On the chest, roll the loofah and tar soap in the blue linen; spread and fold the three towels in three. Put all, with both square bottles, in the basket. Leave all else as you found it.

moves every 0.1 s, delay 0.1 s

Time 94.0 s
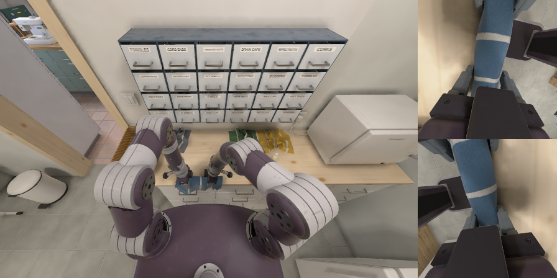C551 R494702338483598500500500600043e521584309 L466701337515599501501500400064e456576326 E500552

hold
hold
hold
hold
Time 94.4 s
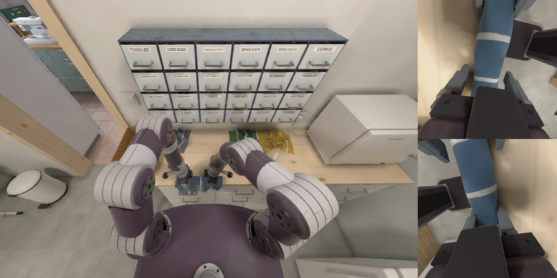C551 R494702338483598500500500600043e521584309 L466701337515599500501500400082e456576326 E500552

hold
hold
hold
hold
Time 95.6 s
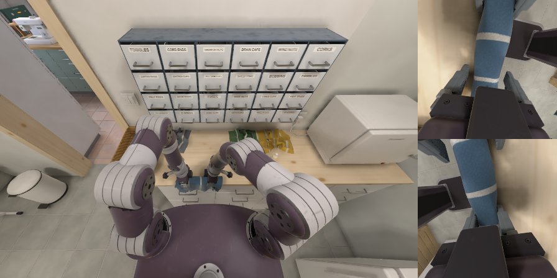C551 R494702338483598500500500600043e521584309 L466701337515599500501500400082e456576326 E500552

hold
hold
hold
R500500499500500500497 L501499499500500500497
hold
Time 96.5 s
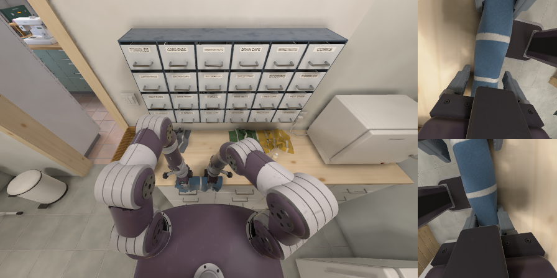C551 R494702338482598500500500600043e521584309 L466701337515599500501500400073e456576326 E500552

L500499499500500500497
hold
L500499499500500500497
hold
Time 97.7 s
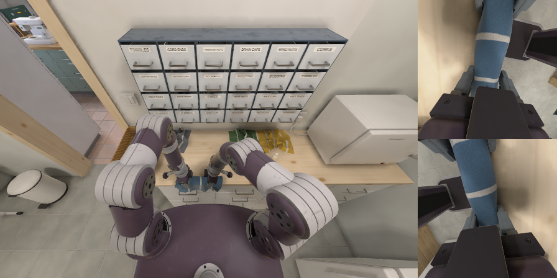C551 R494702338483598500500500600043e521584309 L466701337515599500501500400055e455576327 E500552

L500499499500500500497
hold
L501499499501500500497
hold
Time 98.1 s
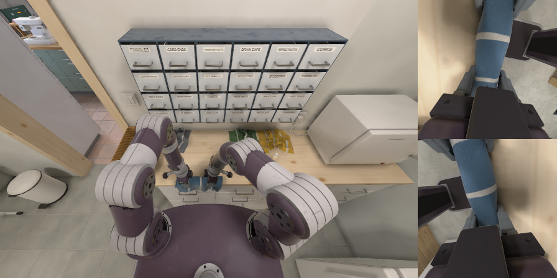C551 R494702338483598500500500600043e521584309 L465701337515599500501500400049e456576326 E500552

L500499500500500500497
hold
hold
hold
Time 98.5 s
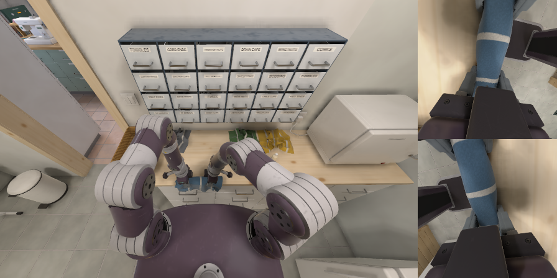C551 R494702338483598500500500600043e521584309 L466701337515599500501500400046e455576327 E500552

L500499499500500500497
hold
L500500499500500500497
hold
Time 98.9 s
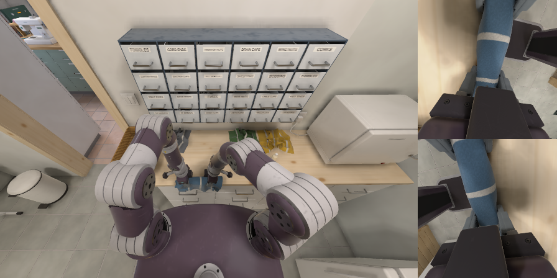C551 R494702338482598500500500600043e521584309 L465701337515599500501500400046e455576327 E500552

hold
hold
hold
hold
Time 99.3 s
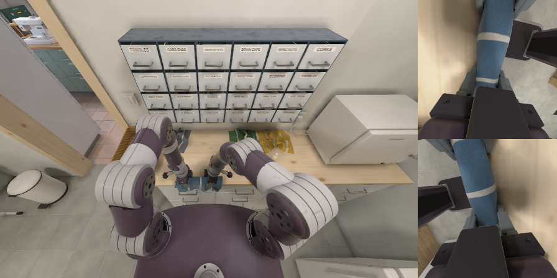C551 R494702338482598500500500600043e521584309 L465701337515599500501500400046e455576327 E500552

hold
hold
R500495499 L501495498
R500490498 L501490498
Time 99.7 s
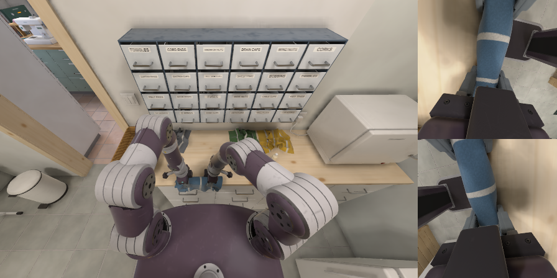C551 R494702338482598500500500600043e521584309 L465701337515599500501500400046e455576327 E500552

R500482497 L501482497500500500497
R500475496 L501476497
R501473497 L501473498
R501473499 L501473499e500475493
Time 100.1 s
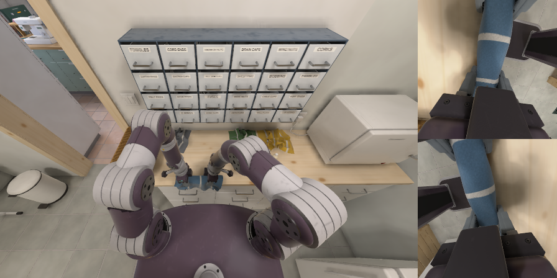C551 R494694337483598500500500600043e522576305 L466692337515599500501500400046e456566324 E500552

R500473500 L501474500500500500500
R500472501 L501473501
R500473501 L502473502
R500474502 L502475502
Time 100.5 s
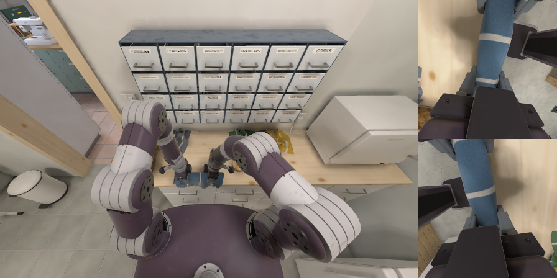C551 R494683337482598500500500600043e524568302 L466681337515599500501500400046e455556321 E500552

R500480501 L501481501
R500487501 L500488501
R500493500 L500494500
hold
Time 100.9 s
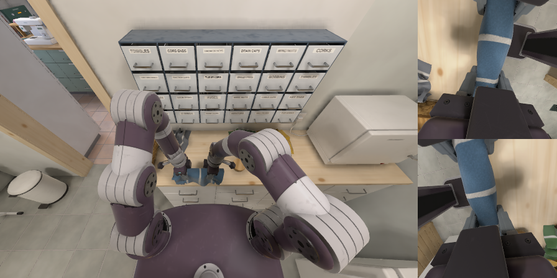C551 R494676338482598500500500600043e525565300 L466674338515599500501500400046e455551319 E500552

hold
hold
hold
B500498500
B500491500
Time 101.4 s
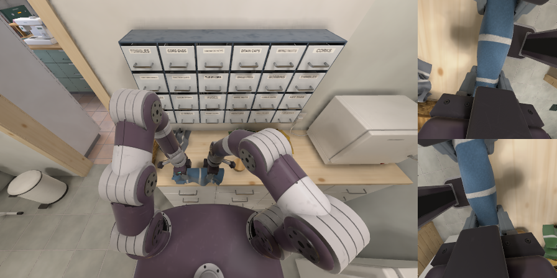C551 R494675338483598500500500600043e526564300 L466674338515599500501500400046e455551319 E500552

B500480500
B500470500
B500461500
B500453500
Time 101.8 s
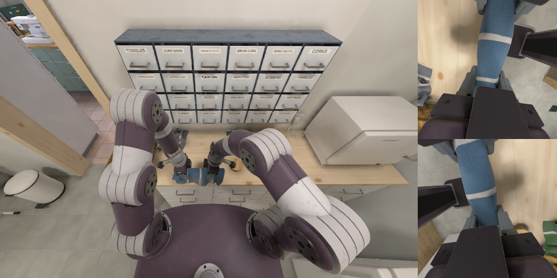C551 R496676338483599500500500600043e528564300 L467674338515599500501500400046e457551319 E500552

B500446500
B500440500
B500437501
B501434501
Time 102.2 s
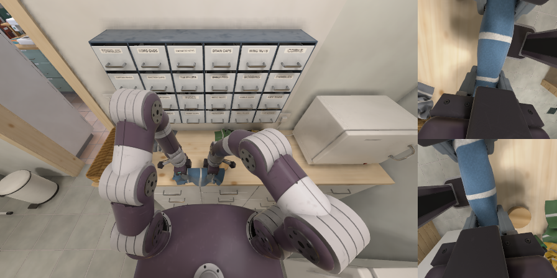C551 R495676338483598500500500600043e526564300 L466674338515599500501500400046e456551319 E500552

B501433500
B500434500
B500436500
B500440500
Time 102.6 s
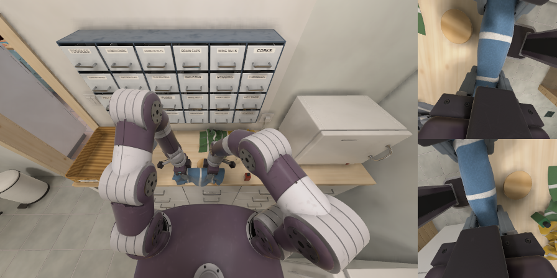C551 R494676338483598500500500600043e529564300 L466674338515599500501500400045e458551319 E500552

R499499499 B500446500
B500453500
B500461500
L497500499500500499497 B500470500
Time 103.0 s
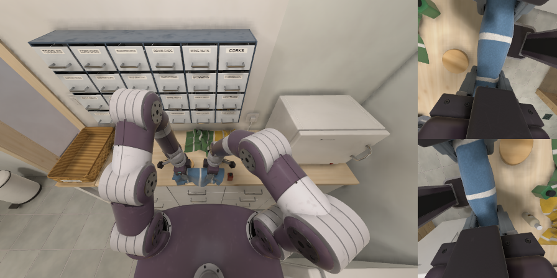C551 R494676338482598500500500600043e526564300 L466674338515599500501500400045e456551319 E500552

R498499499 L498499499 B500481500
B500491500
hold
hold
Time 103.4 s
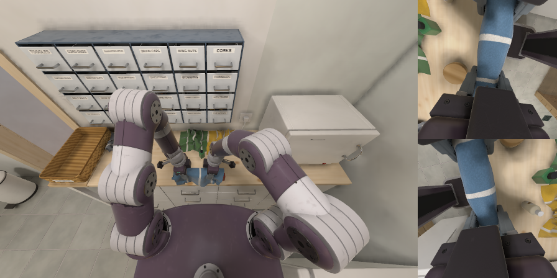C551 R494676338482598500500500600043e524564300 L465674338515599500501500400045e453551319 E500552

hold
hold
hold
hold
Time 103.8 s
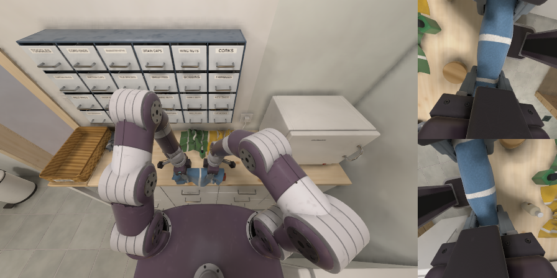C551 R494676338483598500500500600043e526564300 L466674338515599500501500400045e455551319 E500552

hold
hold
hold
hold
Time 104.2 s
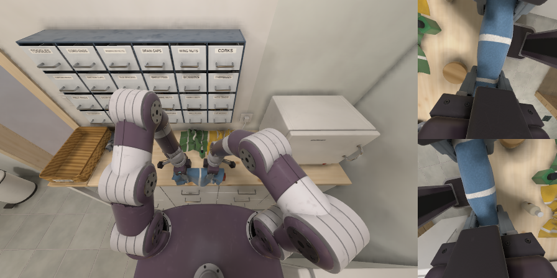C551 R494676338483598500500500600043e526564300 L466674338515599500501500400045e455551319 E500552

hold
R506497499 L506498499
R513495498e506495499 L513495499
R523493498500501500500 L523492499500501500500
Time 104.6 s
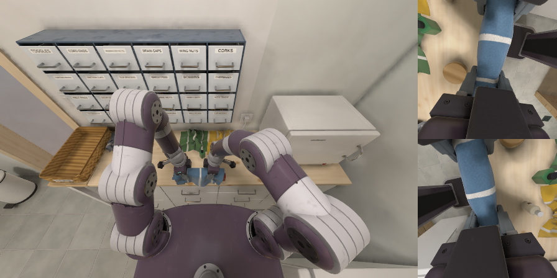C551 R495675338483598500500500600043e526564300 L467674338515599500501499400045e456551319 E500552

R531491498 L531491500500502500500
R535490498500502500500 L536490501
R536490498500502500500 L536490501500502499500
R535491498500502500500e511477513 L535491501500503499500e510499494
